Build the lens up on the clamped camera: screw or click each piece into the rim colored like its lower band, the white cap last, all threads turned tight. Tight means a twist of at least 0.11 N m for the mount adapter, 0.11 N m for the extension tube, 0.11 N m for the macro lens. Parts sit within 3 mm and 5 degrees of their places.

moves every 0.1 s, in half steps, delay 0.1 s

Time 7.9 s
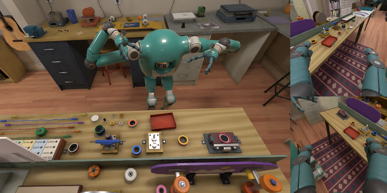C547 R475607445566553447443490418126t500425646i512574647m488574647e392635470 L574622432421530446445505583126t500575645i512426647m488426647e669636510

hold
R500496500 L501494501e502460523
R500484503e503488486 L500482500e502438528
R500468503e509474478 L499468501e500456508
R500456500497500500500e509460480 L500456500497500500500e499476493
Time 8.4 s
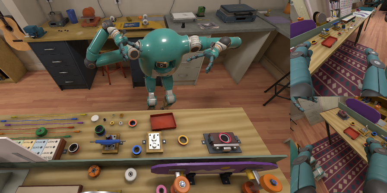C547 R475604445567553447443489418126t500425646i512574647m488574647e392634469 L574619433421531446445505583126t500575645i512426647m488426647e669629513

R500446500e506450486 L500446500e499480484
R500448503e505450490 L500448503e498476486
R500454503e503456494 L500454503e497472491
R500460500e504462496 L500460500e497470494
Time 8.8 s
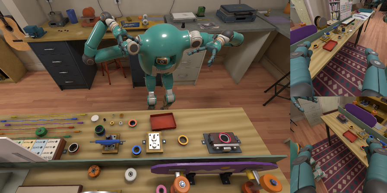C547 R475593446566552447443489418126t500425646i512574647m488574647e393624465 L574608433421530446445506583126t500575645i512426647m488426647e669624511

R500458500e506462497 L500456500e496468496
R500456503e504460499 L500456500e497466497
R500456503e504460499 L500458500e496468498
R500458500e507462499 L500458500e494470497
